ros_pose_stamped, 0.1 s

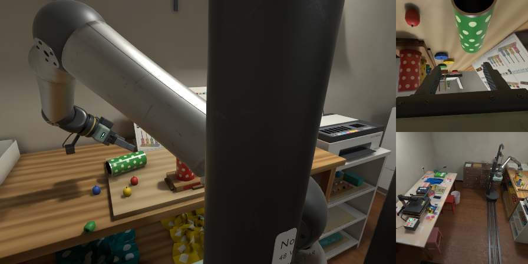R 592 150 134, 20 -76 -62, 97 25 0, 75. Base. Camera -148 221 419, 86 -40 -33, -42 -91 1
pose: {position: {x: 0.5919, y: 0.1504, z: 0.1336}, orientation: {x: 0.549, y: 0.712, z: -0.269, w: 0.347}}
gripper: {position: 0.0751}
base: {forward: 0.0000, left: 0.0000, turn_left: 0.000}

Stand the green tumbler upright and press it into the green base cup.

pose: {position: {x: 0.6166, y: 0.1690, z: 0.1144}, orientation: {x: 0.543, y: 0.724, z: -0.255, w: 0.340}}
base: {forward: 0.0000, left: -0.0002, turn_left: 0.000}
